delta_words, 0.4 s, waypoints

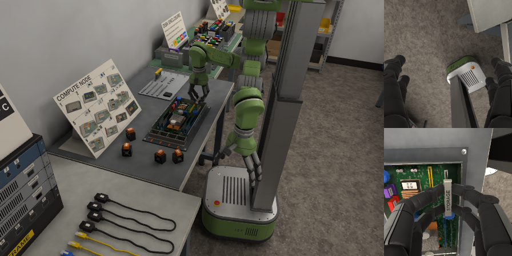R 67 775 1351, 5 100 -1, 95 -6 -32, 6, tips 19 -11 146, 18 11 147, -18 11 146, -18 -11 146. L 177 684 738, 0 100 0, -73 0 68, 126, tips 18 74 147, 18 -74 147, -18 -74 147, -18 74 147. Base. Camera 863, 2 58 82, 100 -4 0

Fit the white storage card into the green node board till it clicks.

R down 12 away 1 tipaway 0 close 6t500516493i500479489m500482492r500518492 L right 0
